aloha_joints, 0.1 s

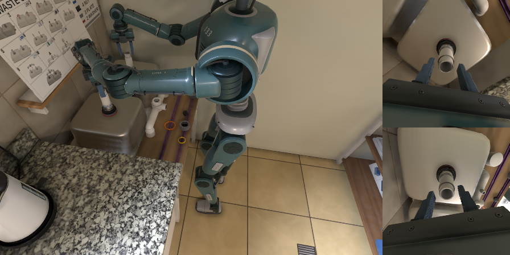R joints 53 16 -18 65 27 -114 78, 578 -269 274, -1 1 -100, -93 -36 1, 50. L joints 83 8 -91 54 86 -84 -102, 580 50 272, 0 -1 -100, -54 84 -1, 50. Torso joints 493. Base. Camera 73 738 927, 9 -64 -77, -99 -16 2
[1.452, 0.140, -1.587, 0.934, 1.506, -1.467, -1.779, 0.45, 0.919, 0.280, -0.312, 1.132, 0.466, -1.982, 1.366, 0.45, 0.493, 0.000, 0.000, 0.000]

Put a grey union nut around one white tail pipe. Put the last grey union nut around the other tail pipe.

[1.491, 0.176, -1.572, 1.026, 1.522, -1.509, -1.715, 0.45, 0.874, 0.360, -0.353, 1.324, 0.580, -2.003, 1.488, 0.45, 0.493, 0.000, 0.000, 0.000]
